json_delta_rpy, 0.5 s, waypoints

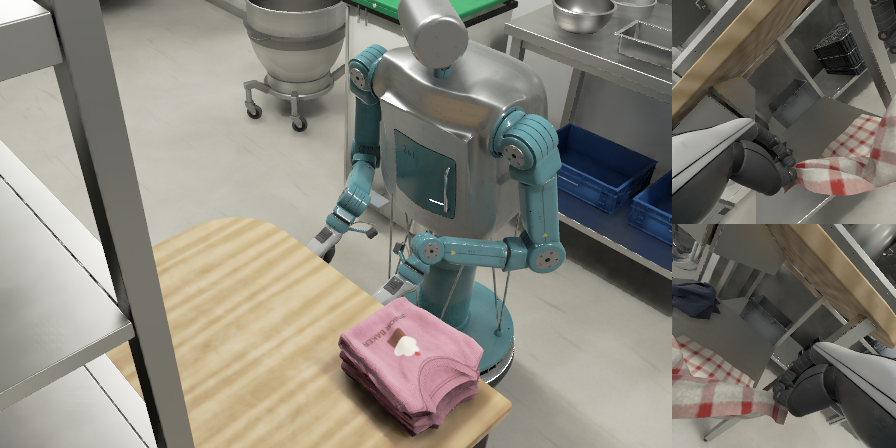R 415 -114 622, 15 -1 -99, 99 -8 15, 0, tips 15 46 122, 20 54 124, 4 55 124. L 414 116 620, 15 0 -99, -99 1 -15, 0, tips 16 -42 123, 22 -57 125, 4 -56 125. Base. Camera 1268 903 1848, -53 -58 -62, -74 67 0

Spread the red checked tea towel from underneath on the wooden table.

{"right": {"position": {"x": 0.0, "y": 0.0, "z": 48.5}, "rotation": {"roll": -0.1, "pitch": 0.8, "yaw": 0.0}, "thumb": {"thumb_x": 3.0, "thumb_y": 17.2, "thumb_z": -8.5}, "index": {"index_x": -0.3, "index_y": -13.4, "index_z": -5.8}, "middle": {"middle_x": 0.6, "middle_y": -7.0, "middle_z": -3.3}}, "left": {"position": {"x": -0.1, "y": -0.2, "z": 48.4}, "rotation": {"roll": -0.1, "pitch": 1.4, "yaw": 0.0}, "thumb": {"thumb_x": 2.1, "thumb_y": -21.8, "thumb_z": -10.2}, "index": {"index_x": -2.6, "index_y": 15.4, "index_z": -6.4}, "middle": {"middle_x": -0.2, "middle_y": 5.8, "middle_z": -3.4}}, "base": {"forward": 0.3, "left": 0.4, "turn_left": 0.0}}
